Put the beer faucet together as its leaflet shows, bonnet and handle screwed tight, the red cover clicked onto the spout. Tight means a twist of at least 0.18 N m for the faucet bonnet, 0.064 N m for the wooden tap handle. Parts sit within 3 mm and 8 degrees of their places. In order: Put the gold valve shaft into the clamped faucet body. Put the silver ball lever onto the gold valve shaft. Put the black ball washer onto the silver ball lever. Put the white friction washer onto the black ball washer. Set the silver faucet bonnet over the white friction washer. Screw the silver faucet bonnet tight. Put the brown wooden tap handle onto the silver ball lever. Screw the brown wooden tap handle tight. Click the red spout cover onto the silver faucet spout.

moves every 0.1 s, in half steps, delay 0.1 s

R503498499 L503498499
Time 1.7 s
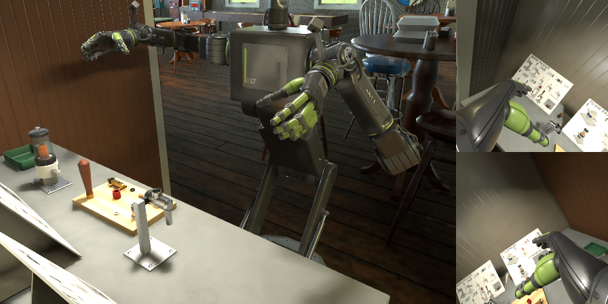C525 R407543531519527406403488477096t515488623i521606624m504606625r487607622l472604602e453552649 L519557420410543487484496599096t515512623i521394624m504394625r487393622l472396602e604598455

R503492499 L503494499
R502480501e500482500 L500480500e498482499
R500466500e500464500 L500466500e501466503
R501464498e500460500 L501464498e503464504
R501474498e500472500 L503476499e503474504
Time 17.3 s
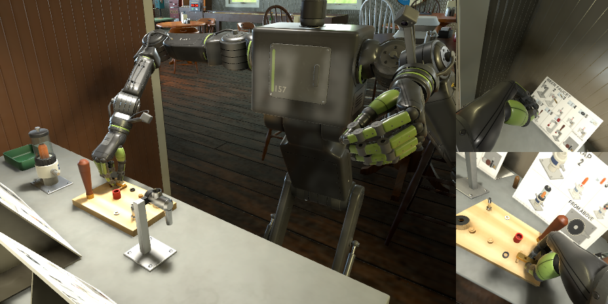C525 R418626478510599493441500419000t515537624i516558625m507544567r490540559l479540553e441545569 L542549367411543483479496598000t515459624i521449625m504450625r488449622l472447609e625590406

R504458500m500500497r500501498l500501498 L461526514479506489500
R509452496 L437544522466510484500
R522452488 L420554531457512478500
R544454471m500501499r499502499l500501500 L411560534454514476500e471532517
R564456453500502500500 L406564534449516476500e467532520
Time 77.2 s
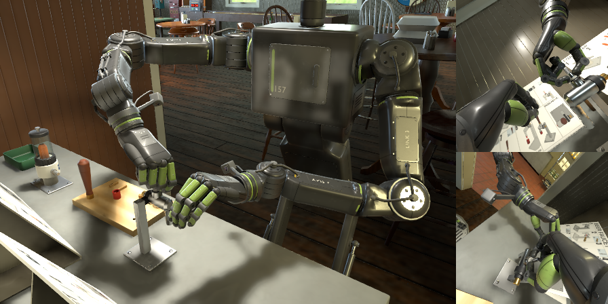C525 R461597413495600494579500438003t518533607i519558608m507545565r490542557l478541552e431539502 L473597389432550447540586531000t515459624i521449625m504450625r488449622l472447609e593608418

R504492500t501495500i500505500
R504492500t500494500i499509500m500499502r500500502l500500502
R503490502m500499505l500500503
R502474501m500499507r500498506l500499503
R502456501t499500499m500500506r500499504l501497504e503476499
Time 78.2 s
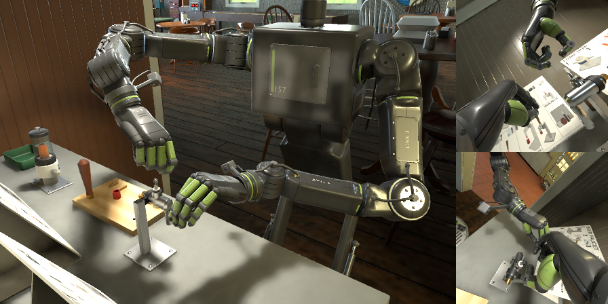C525 R461586413495600494579500438013t517527606i518567608m507544573r490540565l479539559e432533502 L473597389432550447540586531000t515459624i521449625m504450625r488449622l472447609e593608418

R503498502
hold
Rt500498504i499504506m500500504
Rt501487514i498516515m499503521
Rt500473517i503529516m499525542
Rt499467512i506530508m500548543
Rt499475503i506519501m501557526
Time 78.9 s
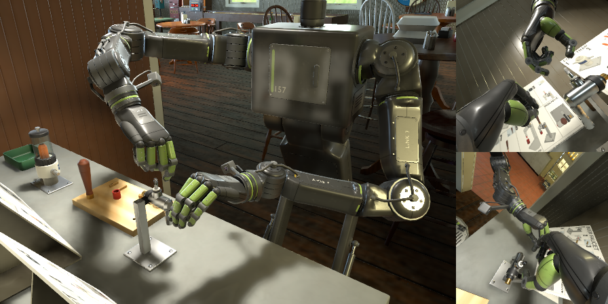C525 R461586413495600494579500438039t518513620i517586624m505548599r490540566l478539560e432533502 L473597389432550447540586531000t515459624i521449625m504450625r488449622l472447609e593608418

Rt498488499i504506500
Rt498495498i502502499m501518500
hold
R502496504t499508501i500494501m500493500
R499486513498510499500t500516502i500484501m500488500
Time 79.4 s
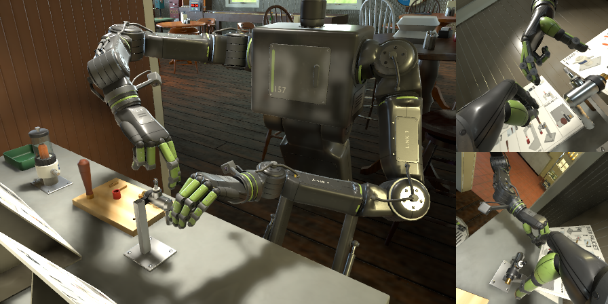C525 R461586413495600494579500438096t515487623i524605624m506606625r490540566l478539560e432533502 L473597389432550447540586531000t515459624i521449625m504450625r488449622l472447609e593608418

R494474529499524497500m500488500
R485464552500540496500i500489500m500488500
R480466567502552497500i500488500m500488500e490472588
R476492577503560495500t500502498i500488500m500488500e494482597
R477524580503564495500t500508499i500495500m500489500e497500597
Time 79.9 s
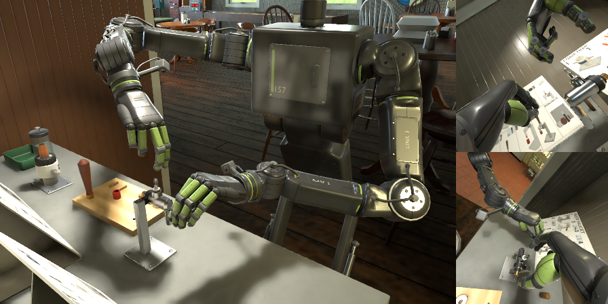C525 R457580423496600495559499419067t515504625i523584626m506587625r490540566l478539560e429529517 L473597389432550447540586530000t515459624i521449625m504450625r488449622l472447609e593608418

R478556574503562495500t500510500i500496500m500495500
R481578566502556497500t500511500m500496500
R483594558502548497500t500503500i500496500l501500499
R488594549502540497500t500502500i500499500l501500500
R492586540503532499500t500503500i500498500m500498500
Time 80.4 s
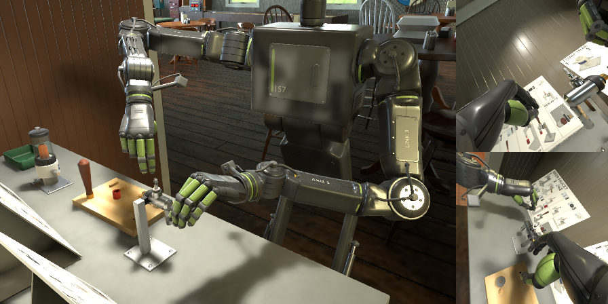C525 R451597443499600499509499400045t515516625i523576626m506576625r490540566l479539560e429535539 L473597389432550447540586530000t515459624i521449625m504450625r488449622l472447609e593608418

R496572530502524501500t500509499i500496499m500496499r500500498l500501498
R502554520500512500500t500502500i500499500m500499500r500501500l500501500
R505536510500504500500i500502500m500502500r500500501
R504516505l500500501
R503502502m500501500
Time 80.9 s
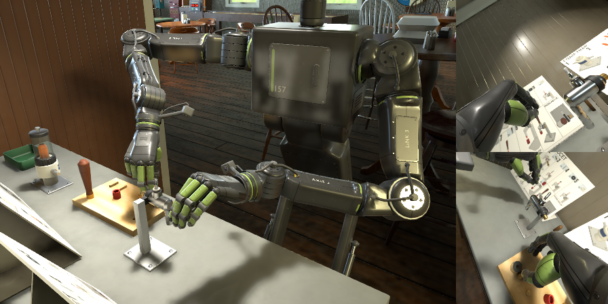C525 R450615450500600500490500400039t515519624i523574625m506574625r490541566l479540559e430542543 L473597389432550447540586531000t515459624i521449625m504450625r488449622l472447609e593608418

hold
hold
R503498499
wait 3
R509514505e500500493
R514532511e498508496
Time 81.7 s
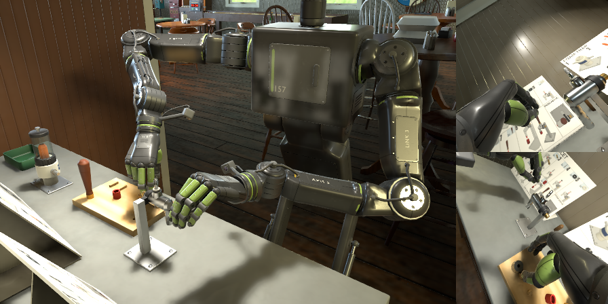C525 R451616450500600500490500400042t515518625i523575625m506575625r490540566l478539559e429542543 L473597389432550447540586531000t515459624i521449625m504450625r488449622l472447609e593608418

R514536511e498512496
R509534508e498510492
R505528503
R504524500
R504514500
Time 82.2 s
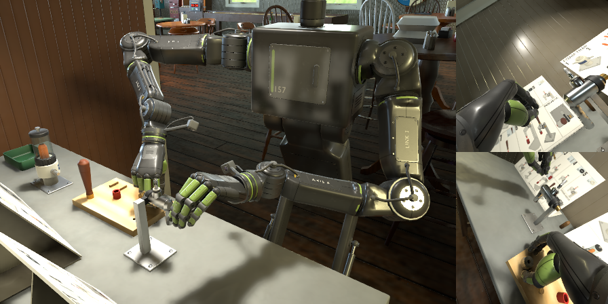C525 R453625452500600500491500400042t515518625i523575625m506575625r490540566l478539559e429544541 L473597389432551447540586531000t515459624i521449625m504450625r488449622l472447609e593608417

hold
R502496501
R502496501t500506500i500495500m500495500
hold
Rt500505500i500495500m500495500
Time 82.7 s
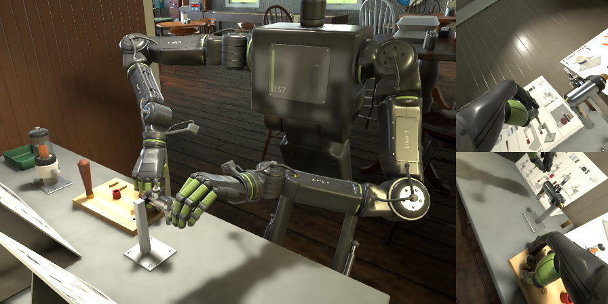C525 R453627452500600500490500400039t515520625i523574625m506574625r490540566l478539559e429545540 L473597389432550447540586530000t515459624i521449625m504450625r488449622l472447609e593608417

Rt500505500i500495500m500495500
Ri500495500m500495500
Rt500504500i500495500m500495500
Rt499500500i500495500m501500500
Ri500497500m500501500
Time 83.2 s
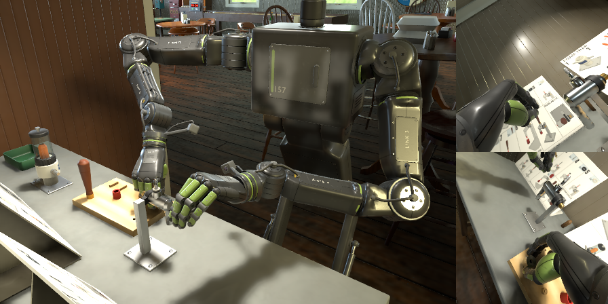C525 R453627452500600500490500400025t515526625i524566625m506567626r490540566l478539559e429545540 L473597389432550447540586531000t515459624i521449625m504450625r488449622l472447609e593608417

Rt500507498m500497499r500500499
Rt502513497i499497499m500494498r500500497l500500497
Rt502510498i499498499m500495499l501500497
Rt501510498i499496499r500500497
Ri500495498m499495498r500500497l501501498
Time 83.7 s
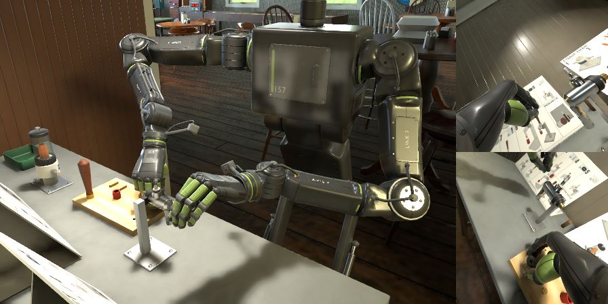C525 R453627452500600500490500400023t516528624i523565626m507566625r490540564l479539557e429545540 L473597389432550447540586531000t515459624i521449625m504450625r488449622l472447609e593608417

Rt500510497l501500498
Rt501511497m500494498r500500497l500500498
R502494501m500495498l500500498
R502480501r500501497l500500498
R503462499
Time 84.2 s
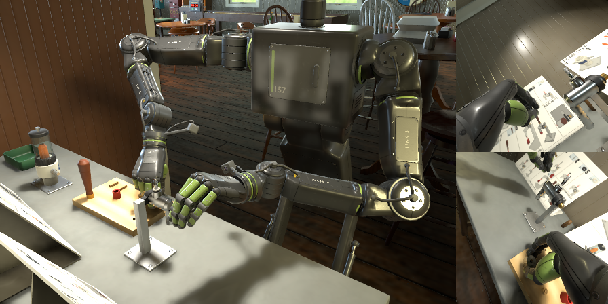C525 R453627452500600500490500400022t516528624i524564625m506566625r490540560l479540554e429545540 L473597389432550447540586531000t515459624i521449625m504450625r488449622l472447609e593608417

R504450498500496500500r500501498l500501498
R505446491500490500500
R506436478500478500500
R509426463502464501500r499501499l500501499
R513418449502450501500
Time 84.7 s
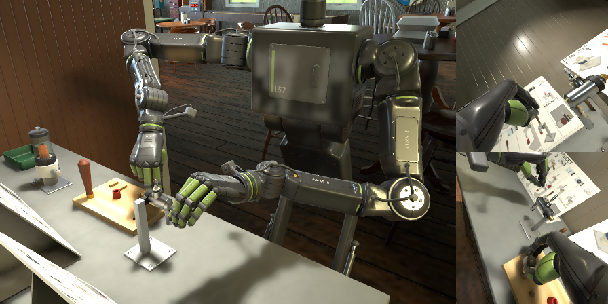C525 R453614450500600500499500400022t516528624i524564625m506566625r490541557l478541552e429540542 L473597389432550447540586530000t515459624i521449625m504450625r488449622l472447609e593608417

R515412441500440500500e495470447
R516412435501434498500i499495499m500494498r500502499
R519418432501430498500t501513497i499494499
R520426430499428497500t501514496m500493497
R520438430499428497500
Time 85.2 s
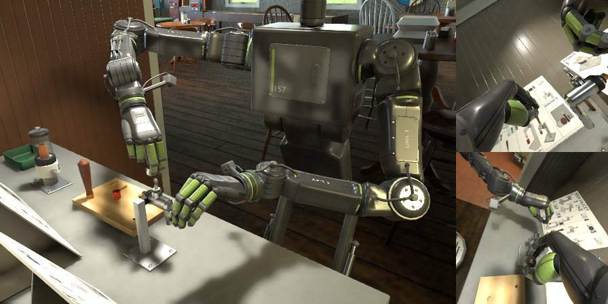C525 R456591433499600501552501415022t516528624i524564625m506566625r490543556l478542551e428532525 L473597389432550447540586531000t515459624i521449625m504450625r488449622l472447609e593608418

R519452434498430499500m500493498
R519464439498434499500e529498388
R514488455500452500500
R510510473499472502500
R504526490499488502500i498493498m500492497
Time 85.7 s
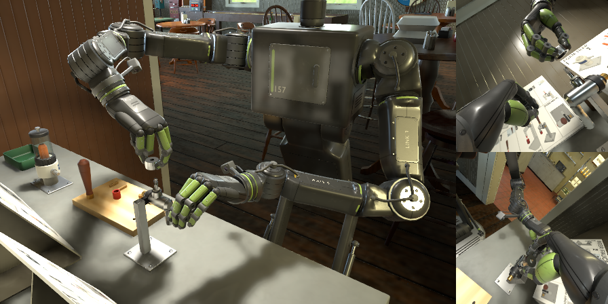C525 R460581416501600500591500459022t516529624i524565625m506566625r490543556l478542551e434532497 L473597389432551447540586531000t515459624i521449625m504450625r488449622l472447609e593608418

R500530500t500508498i499495498m500494498
R501520503
R502506501t500509498
Ri499496499m500495498
hold
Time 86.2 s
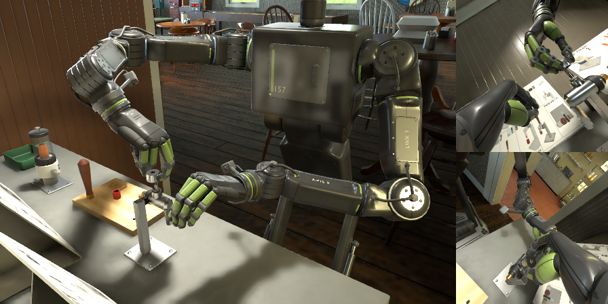C525 R460586415500600500593500464022t516528624i524564625m506566625r490543556l478542551e434535494 L473597389432550447540586531000t515459624i521449625m504450625r488449622l472447609e593608418

hold
hold
hold
R506506501499500502500
R510512499498500503500
R509510501
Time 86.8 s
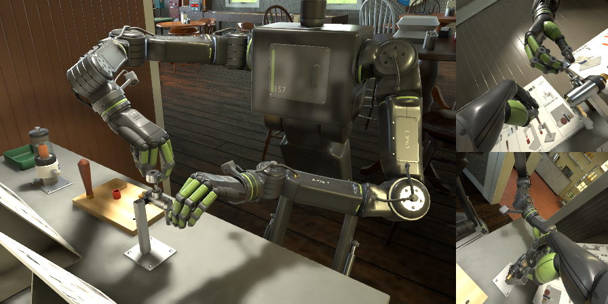C525 R460587414500600499593500464023t515528624i524564625m506566625r490543556l478542551e434536494 L473597389432550447540586531000t515459624i521449625m504450625r488449622l472447609e593608418

hold
hold
hold
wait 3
R502502501
R502508501498500499500
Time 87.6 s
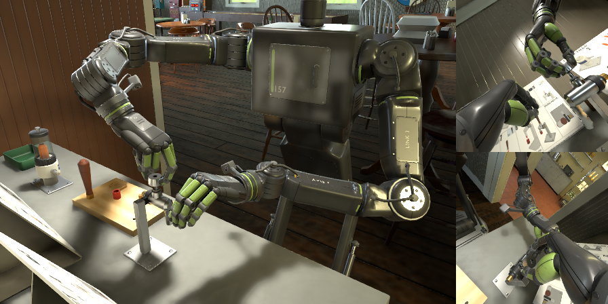C525 R461589414499600499593501464023t515528624i524564625m506566625r490543556l478542551e434536494 L473597389432550447540586531000t515459624i521449625m504450625r488449622l472447609e593608418

R502510501
R503512502
R504512500
R503510499
R503508499
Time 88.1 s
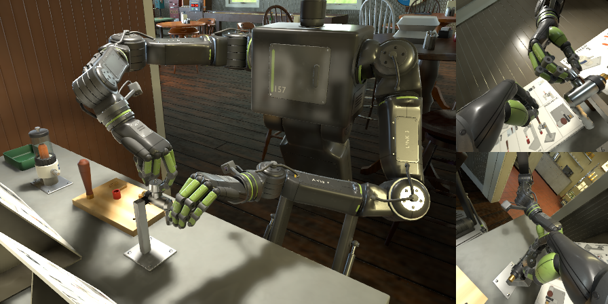C525 R461592414499600498593500464023t515528624i524564625m506566625r490543556l478542551e434538495 L473597389432550447540586531000t515459624i521449625m504450625r488449622l472447609e593608418

R503506502
R503502502
hold
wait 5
R502498501499520502500t501512497i499495499m500494498e495488516
R503498499499542502500t501513497i499494499
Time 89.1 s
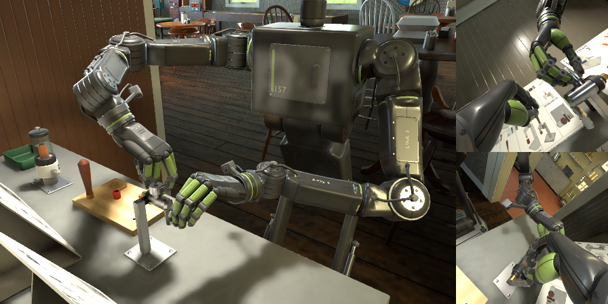C525 R461594414499600498593500464023t515528624i524564625m506566625r490543556l478542551e434539494 L473597389432550447540586531000t515459624i521449625m504450625r488449622l472447609e593608418

R504498500500560500500
R503500499500572500500e490470539
R504500498499576502500t501514496m499493498
R504498498499574502500t502515496i499494498e506436520
R504498498498566499500t502517495i499493497m500492497
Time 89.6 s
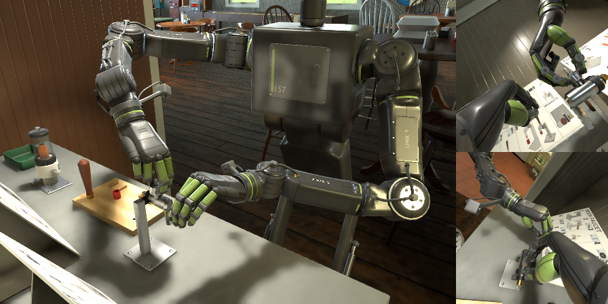C525 R461594414498600499560501420022t515528624i524564625m506566625r490543556l478542551e431531504 L473597389432550447540586530000t515459624i521449625m504450625r488449622l472447609e593608418

R504498498498554499500t502519495i499492498m500491497
R503498499500532500500
R503498499t502519494
hold
hold
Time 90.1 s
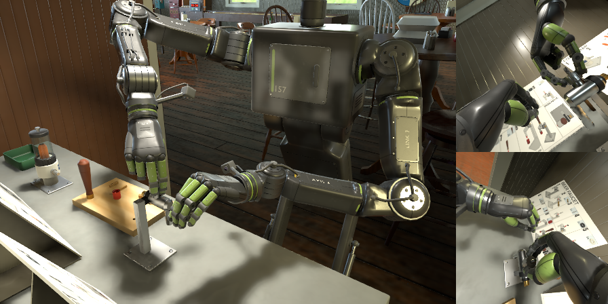C525 R461594414498600500524500403022t515528624i524563625m506565625r490543556l478542551e434520505 L473597389432550447540586531000t515459624i521449625m504450625r488449622l472447609e593608418

Rt501511497i499496498m500495498
Rt500501500i500499500m500499500
Rt500498500i500502500m500502500
Rt500497500i500504500m500504500
Rt500493500i500510500m500508500r500499502l500499501
Ri500508500m500506500r500498503l500498504
Rt500497500r500498506l501497504
Rr500499504l501499505
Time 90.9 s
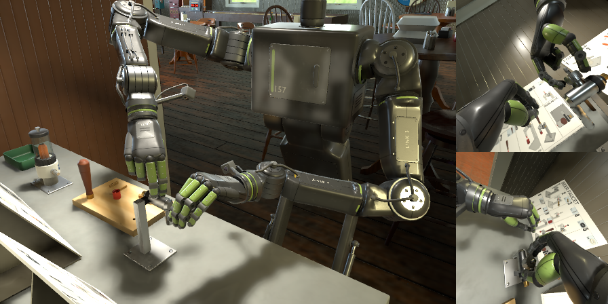C525 R461594414498600500524500403037t515520625i524572625m506573625r490542558l478541552e434520505 L473597389432550447540586531000t515459624i521449625m504450625r488449622l472447609e593608418

R502498501500488500500e492526502
R501498503500462500500r500500502l500501503e481560507
R500500504501442498500r500500502l500500502
R498498503501432498500r500500502
R499498502501426498500r500500502l501500501
